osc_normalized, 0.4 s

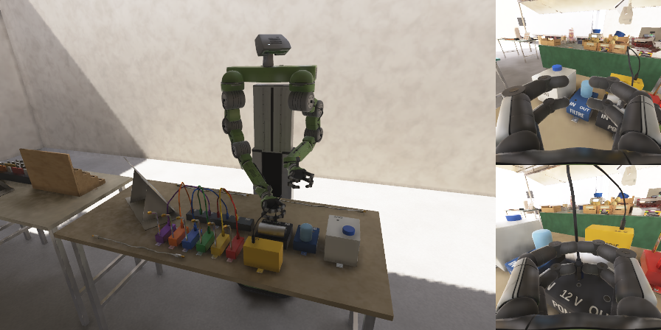R 545 167 111, 88 48 -2, 48 -88 -1, 0, tips 19 -7 130, 18 4 131, -18 12 130, -18 -11 130. L 406 270 216, 91 41 -7, 42 -91 0, 26, tips 19 21 131, 18 -21 131, -18 -21 131, -18 21 131. Base. Camera 1649 408 827, -88 -30 -38, -31 95 -3

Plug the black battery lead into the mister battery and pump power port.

[-0.001, 0.003, -0.001, 0.000, 0.000, 0.000, 1.00, 0.000, 0.000, 0.000, 0.000, 0.000, 0.000, 0.000, 0.000, 0.000, 0.000, 0.000, 0.000, -0.002, -0.001, 0.001, 0.000, 0.000, 0.000, 0.59, 0.000, 0.000, 0.000, 0.000, 0.000, 0.000, 0.000, 0.000, 0.000, 0.000, 0.000, 0.000, 0.000, 0.000, 0.000]
